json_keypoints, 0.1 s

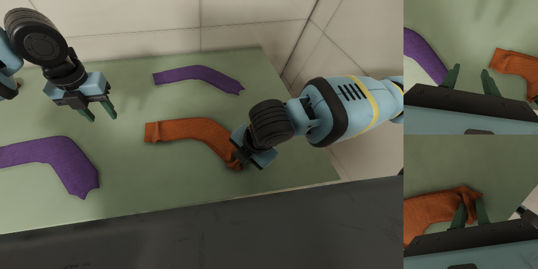R 371 -160 815, 9 3 -100, -83 -56 -9, 23. L 508 223 924, 0 -1 -100, 1 -100 1, 50. Base. Head -8 58. Camera 187 -9 1282, 52 -7 -85, -14 -99 0
{"right": {"points": [360.9, -163.8, 934.9, 389.0, -147.8, 817.4, 353.5, -171.6, 813.5]}, "left": {"points": [507.7, 223.6, 1043.5, 508.3, 188.0, 923.7, 507.4, 257.8, 923.3]}, "base": [0.0, 0.0, 0.000], "head": [-0.140, 1.014]}

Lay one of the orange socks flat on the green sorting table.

{"right": {"points": [364.1, -162.4, 933.9, 389.7, -147.9, 816.1, 359.3, -168.4, 812.8]}, "left": {"points": [507.9, 223.4, 1043.4, 508.4, 187.9, 923.6, 507.6, 257.7, 923.2]}, "base": [0.0, 0.1, 0.000], "head": [-0.139, 1.012]}
